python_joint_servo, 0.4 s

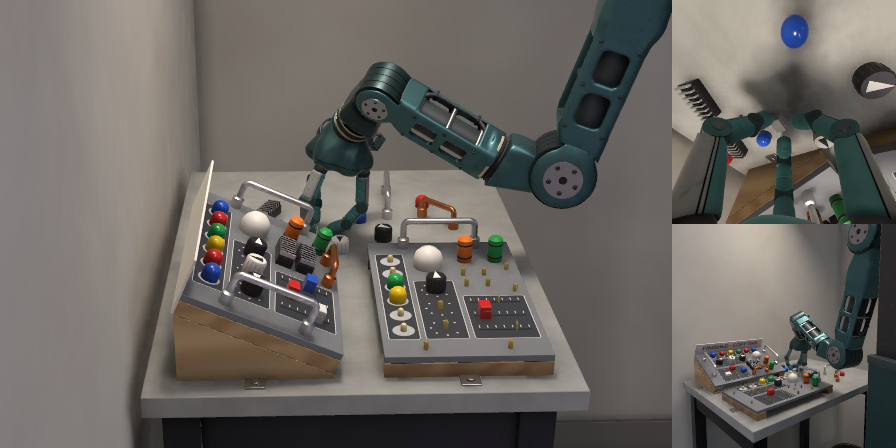R joints -14 9 110 -31 -83 -123, 507 58 888, 22 11 -97, -71 70 -8, 26, tips 0 -23 152, 16 9 151, -20 12 153. Torso joints 706. Base. Camera -84 1463 1546, 34 -85 -40, -93 -38 1
arm.servo_j([-0.246, 0.161, 1.916, -0.535, -1.453, -2.145])
arm.gripper.move(0.026)
arm.move_thumb(0.000, -0.023, 0.152)
arm.move_index(0.016, 0.009, 0.151)
arm.move_middle(-0.020, 0.012, 0.153)
torso.move(0.706)
base.move(0.000, 0.000, 0.000)

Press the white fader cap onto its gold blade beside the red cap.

arm.servo_j([-0.245, 0.164, 1.923, -0.533, -1.462, -2.150])
arm.gripper.move(0.037)
arm.move_thumb(0.000, -0.027, 0.152)
arm.move_index(0.023, 0.013, 0.152)
arm.move_middle(-0.024, 0.014, 0.153)
